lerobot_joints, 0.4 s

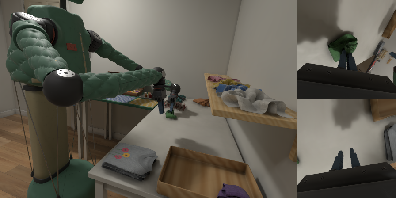R joints 65 29 -78 105 -126 95 73, 754 -15 924, 24 -9 -97, -2 -100 9, 22. L joints 43 58 -60 93 -72 60 18, 753 328 825, 4 -69 -72, 4 -72 69, 4. Torso joints 752. Base. Camera 931 -849 1213, -29 92 -25, 94 32 8
{"right_j1.pos": 65.3, "right_j2.pos": 28.5, "right_j3.pos": -78.4, "right_j4.pos": 105.4, "right_j5.pos": -126.4, "right_j6.pos": 95.3, "right_j7.pos": 72.7, "right_grip.pos": 20, "left_j1.pos": 42.8, "left_j2.pos": 58.2, "left_j3.pos": -59.5, "left_j4.pos": 92.8, "left_j5.pos": -72.3, "left_j6.pos": 59.7, "left_j7.pos": 18.3, "left_grip.pos": 4, "t1.pos": 752.3, "forward.pos": 0.0, "left.pos": 0.0, "turn_left.pos": 0.0}

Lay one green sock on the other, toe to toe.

{"right_j1.pos": 65.3, "right_j2.pos": 28.5, "right_j3.pos": -78.4, "right_j4.pos": 105.4, "right_j5.pos": -126.4, "right_j6.pos": 95.4, "right_j7.pos": 72.7, "right_grip.pos": 20, "left_j1.pos": 39.6, "left_j2.pos": 58.6, "left_j3.pos": -57.4, "left_j4.pos": 91.6, "left_j5.pos": -67.5, "left_j6.pos": 57.0, "left_j7.pos": 14.9, "left_grip.pos": 18, "t1.pos": 752.3, "forward.pos": 0.0, "left.pos": 0.0, "turn_left.pos": 0.0}
